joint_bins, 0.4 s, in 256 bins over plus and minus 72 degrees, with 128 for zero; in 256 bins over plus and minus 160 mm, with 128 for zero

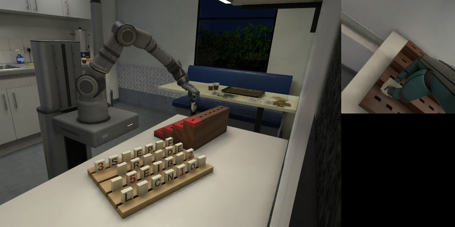R joints -30 28 35 102 -67 52 115, 385 376 960, 4 17 -99, 99 -17 1, 2, tips 13 29 104, 13 51 105, 6 38 53. Torso joints 551. Base. Camera 842 -627 1274, -48 81 -32, 85 52 4

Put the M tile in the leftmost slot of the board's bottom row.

125 134 124 129 121 125 137 0 128 128 128 128 128 128 128 128 128 128 128 128 128
